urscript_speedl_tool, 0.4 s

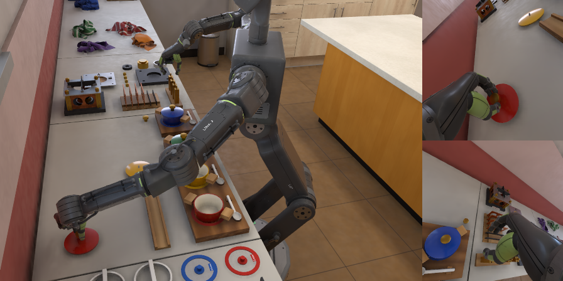R -154 708 1590, 1 100 -1, -100 1 10, 42, tips 15 18 124, 23 75 125, 6 76 125, -10 40 66, -22 39 60. L -361 889 784, 1 100 0, 50 0 -86, 21, tips 17 -30 124, 24 -66 125, 7 -66 125, -10 -42 56, -22 -42 51. Base. Camera 936, 2 56 83, 100 -4 0

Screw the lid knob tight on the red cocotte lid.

speedl(in_tool([0.002, 0.000, 0.000, 0.00, 0.00, 0.00]), a=5) # right
rq_move(143) # right
set_thumb([0.000, 0.000, 0.000]) # right
set_index([0.000, 0.000, 0.000]) # right
set_middle([0.000, 0.000, 0.000]) # right
set_ring([0.000, 0.000, 0.000]) # right
set_little([0.000, 0.000, 0.000]) # right
speedl(in_tool([-0.002, 0.003, 0.001, -0.03, -0.01, -0.78]), a=5) # left
rq_move(179) # left
set_thumb([0.000, 0.016, 0.000]) # left
set_index([0.001, -0.015, 0.001]) # left
set_middle([0.000, -0.012, 0.001]) # left
set_ring([0.000, 0.000, 0.000]) # left
set_little([0.000, 0.000, 0.000]) # left
set_base([0.000, 0.000, 0.002])
